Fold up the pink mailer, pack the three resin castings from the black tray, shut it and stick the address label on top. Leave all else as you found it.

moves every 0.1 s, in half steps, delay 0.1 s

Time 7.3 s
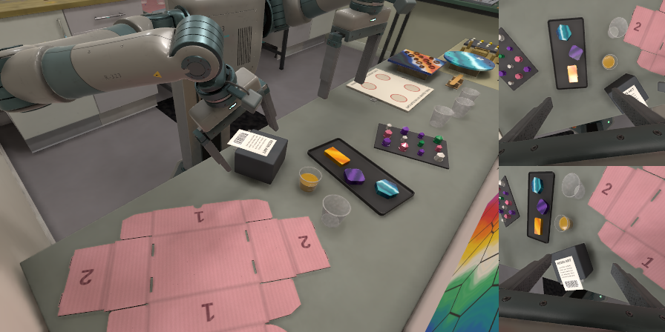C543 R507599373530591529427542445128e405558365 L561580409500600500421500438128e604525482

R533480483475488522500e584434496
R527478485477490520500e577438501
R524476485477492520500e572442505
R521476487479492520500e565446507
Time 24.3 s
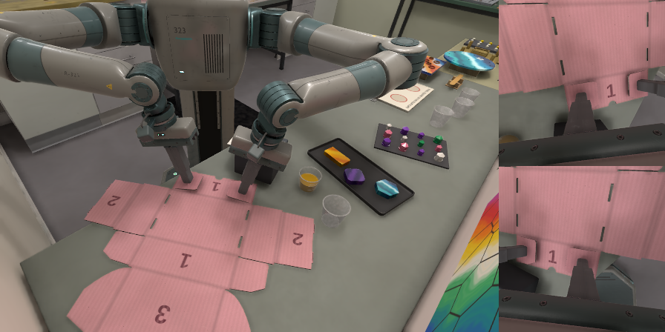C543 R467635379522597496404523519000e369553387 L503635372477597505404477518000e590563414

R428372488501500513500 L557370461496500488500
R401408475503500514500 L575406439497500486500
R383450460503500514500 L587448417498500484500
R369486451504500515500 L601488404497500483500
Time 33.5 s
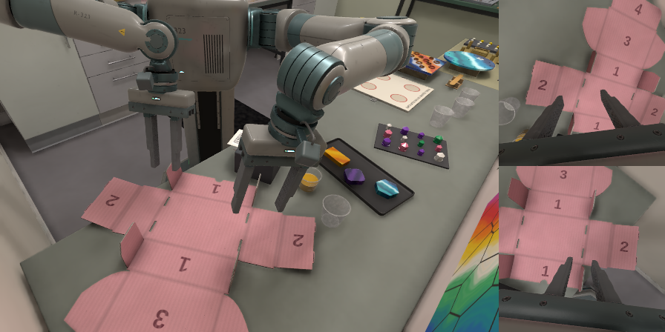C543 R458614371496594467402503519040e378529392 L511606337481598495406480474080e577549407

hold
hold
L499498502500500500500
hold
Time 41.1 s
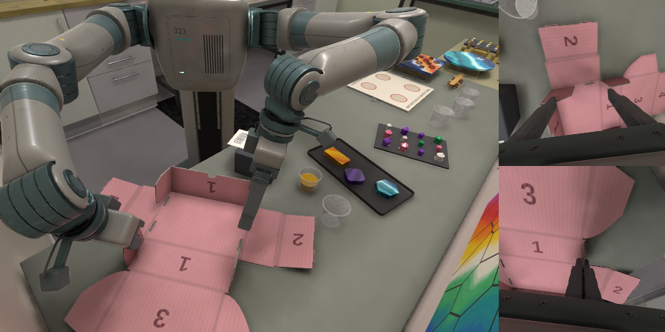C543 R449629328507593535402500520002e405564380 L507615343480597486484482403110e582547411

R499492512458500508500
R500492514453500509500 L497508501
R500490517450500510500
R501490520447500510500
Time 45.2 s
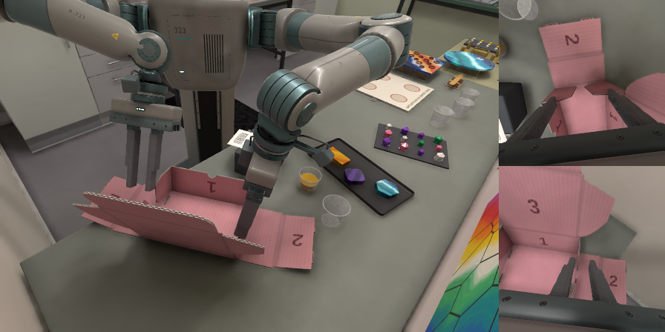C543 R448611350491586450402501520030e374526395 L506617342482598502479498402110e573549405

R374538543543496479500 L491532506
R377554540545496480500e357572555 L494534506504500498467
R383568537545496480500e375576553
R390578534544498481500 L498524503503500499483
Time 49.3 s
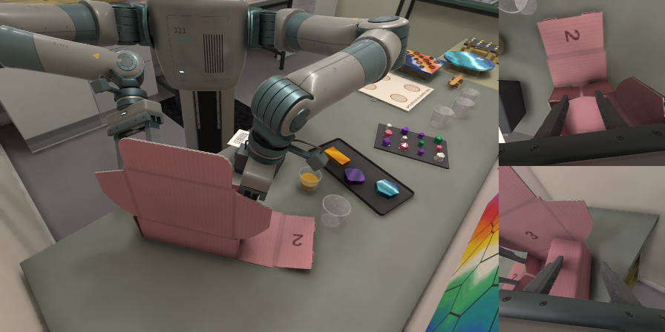C543 R452615352520562424415550518072e357551392 L504620343483598503480499402057e572550404

R528532495501500513478
R517542497507500526500
R508548498510500538494
R506550499511500548500
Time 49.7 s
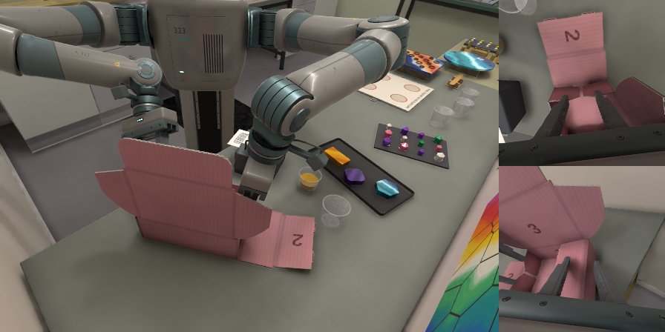C543 R456619352516563424412544519044e364551389 L504620343483598503480499402057e572550404

R506548499513500552497e602474474
R504548501514500555500e609474477
R503540499514500555500e613474482
R496534502514500555500
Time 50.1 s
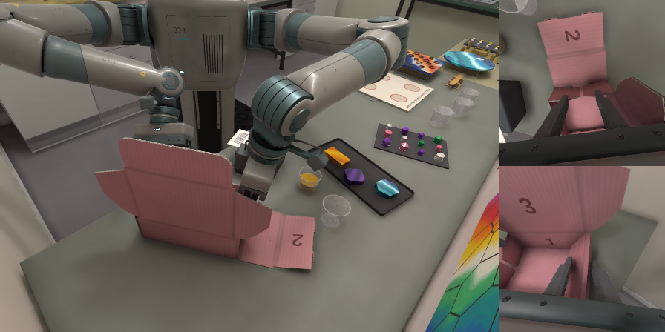C543 R457626351498569428404518520042e379548385 L504620343483598503479500402057e572550404

R491524503511500551500
R485516504509500540500
R483508503505500525495
R483502503502500511500
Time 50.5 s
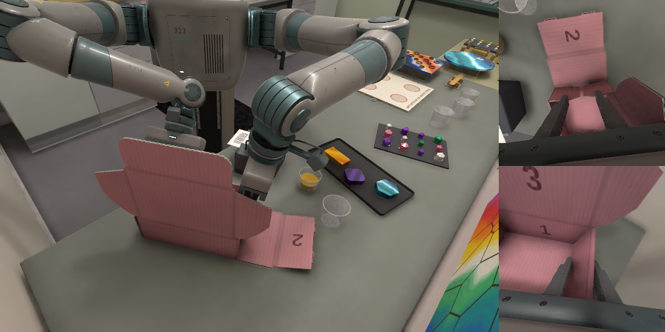C543 R456630352480571432402492520040e394545384 L504620343483598503479500402057e572550404

R484498502500500500487 L502516501501500498506
R489496502498500492500
R492498502498502489490
R494498501498502492490
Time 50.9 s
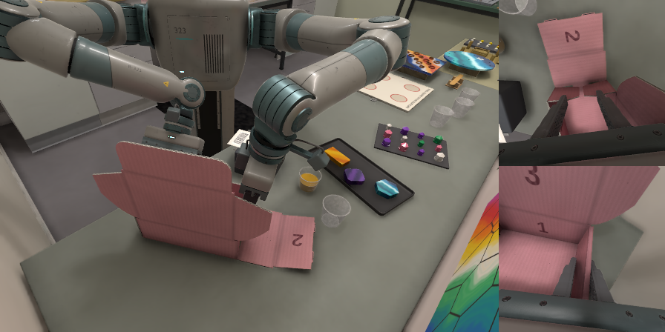C543 R454630352481570432402492520020e393544384 L505619343482598503479499402062e572550404

R494500501499502497491
R497500501500502500492
R500500500502502501495
R500500500501502503495
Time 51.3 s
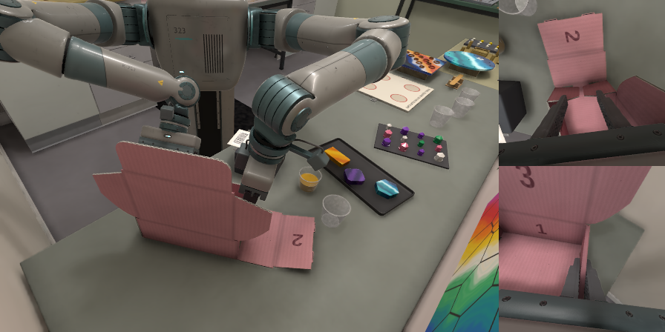C543 R453630352483571431402496520009e390545384 L504619343483598503479499402062e572550404

R500502500501502503495
hold
hold
R500500500
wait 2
R500502500500500500500 L496478514499508497500
R501504498499500494500 L488444525499518497500
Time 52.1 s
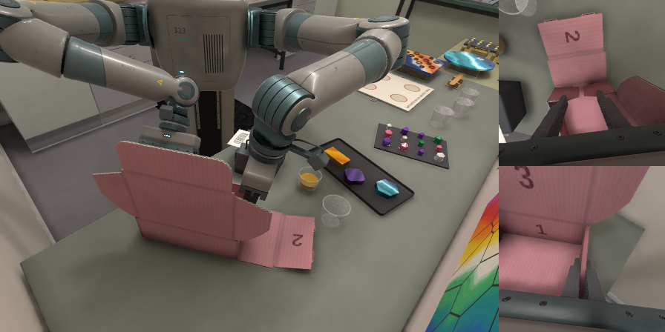C543 R453630352483571431402497520009e390545384 L505619343483598503479499402062e572550404

L457426543496540495500
R501500503 L421428553493562493460e450456488
L391454554490578491460e421466474
R501500503501500498500 L373476545491586489460e401478465
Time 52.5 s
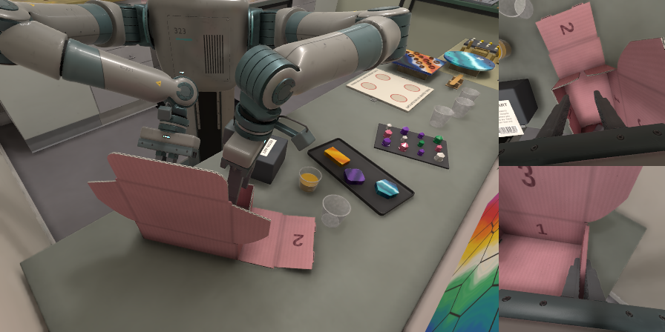C543 R454630352485571431402499521009e389546384 L498610348486599504459498409037e570545405

L363490531491590489477e383490460
L358498520491590489500e369498458
L356502514490590491500e363506461
L359506509490586491500e361510467
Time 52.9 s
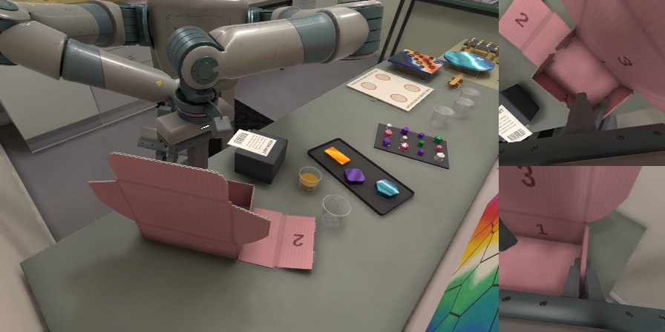C543 R454630352485571431402500521008e389546384 L477608353494600504421498438000e554542399

L370526499491574492500e371522473
L389544493494556494500e385532478
R499502502 L425552490495534497500
R499504502 L460550495
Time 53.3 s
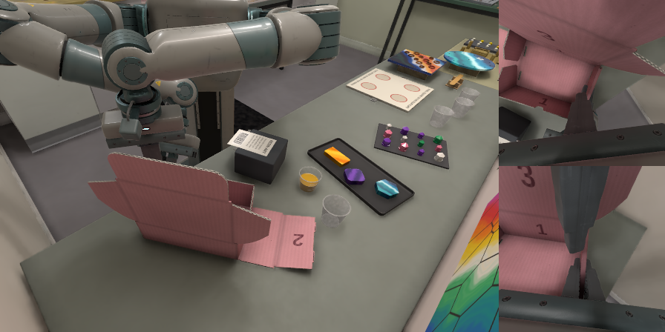C543 R454630352485571431402500521008e389546384 L457613352500600501404500473000e533544394

L487554498
R501506503 L497562501
L499552502
L499552502
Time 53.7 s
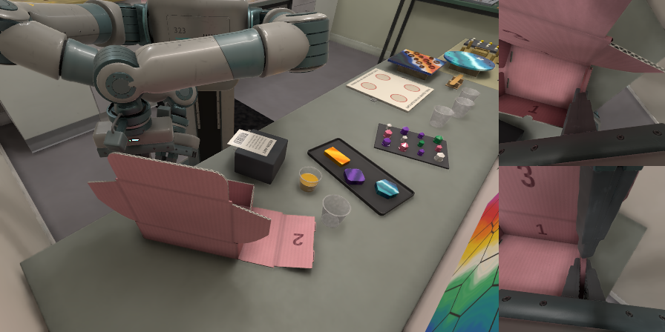C543 R454630352485571431402500520009e388546384 L454617352500600499403500477000e528547393

hold
hold
L499552502504500501500
hold
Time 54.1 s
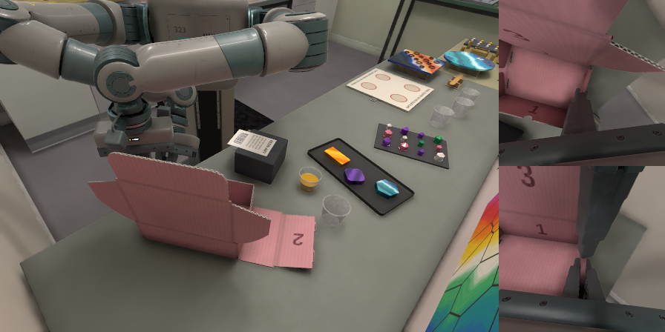C543 R454630352485571431402500520009e388547384 L454617352500600498403500477000e528548393

hold
L499552502
R501506503500500500513
Re507496500
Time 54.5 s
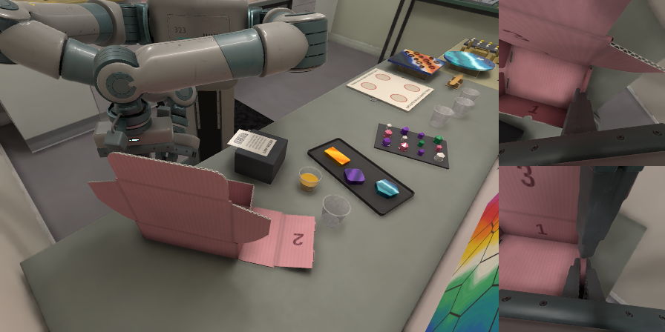C543 R454630352485571431402500520009e388547384 L454618352500600499403500477000e528548393

R500504500
hold
hold
hold
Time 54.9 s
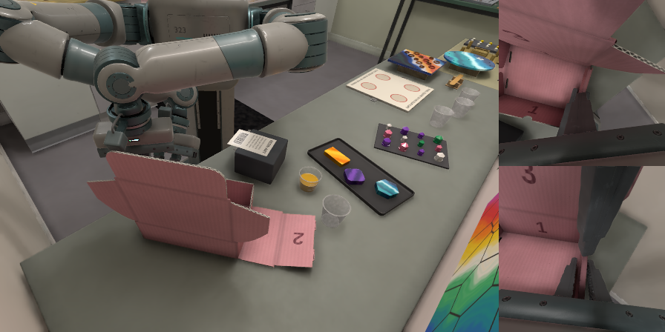C543 R454631352485571431402500520022e389546384 L454618352500600499403500477000e528548393

hold
hold
R498502496
hold
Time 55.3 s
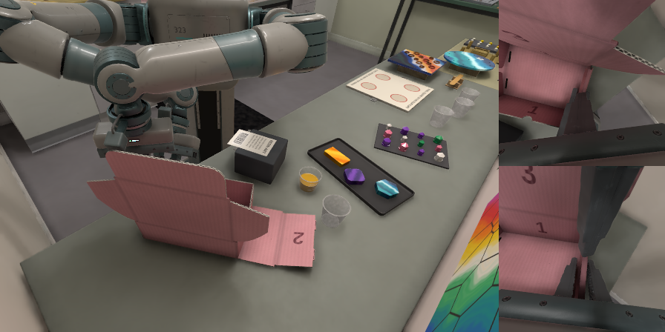C543 R454631352485571431402500520022e389546384 L454618352500600499403500477000e528548393

hold
hold
hold
hold
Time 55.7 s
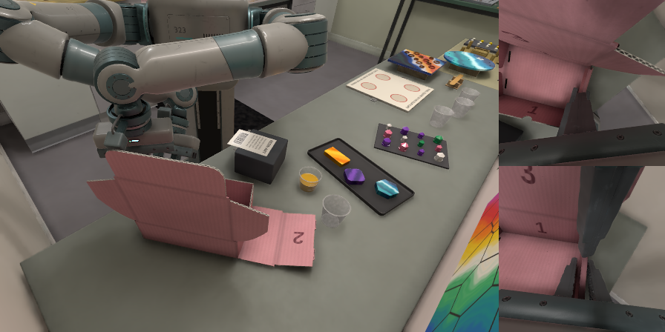C543 R454631352485571431402500520022e389546384 L454618352500600499403500477000e528548393

hold
hold
hold
L508506506502504501500
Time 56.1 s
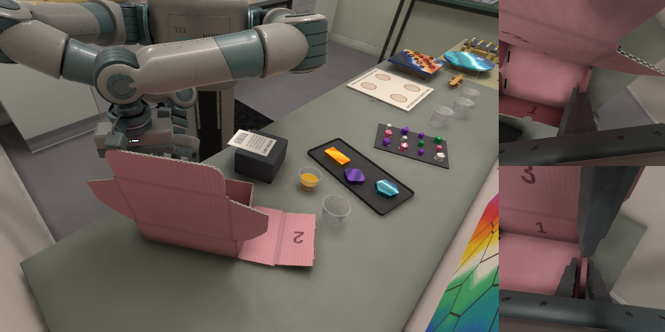C543 R454631352485571431402500520022e389546384 L454618352500600499403499477000e528548393

R499500497500500500478 L522466510502510501500
L555442511502514504500
L593426509501514506500
L623436503498514506500
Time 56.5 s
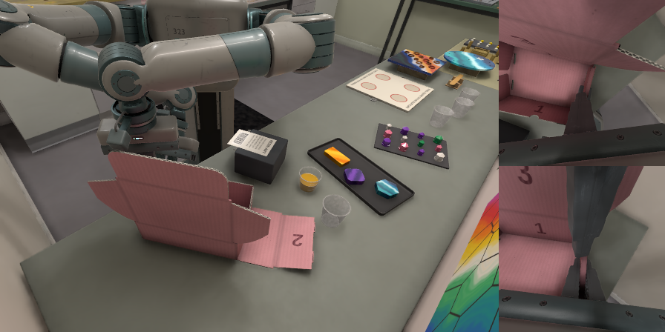C543 R453632351485571431402500520009e389546384 L458614352499600500402499482000e531547393

L642464497499514504500e625492526
R501500503 L647488486501516506500e622506527
L647498478502514504500
L646502473502514504500
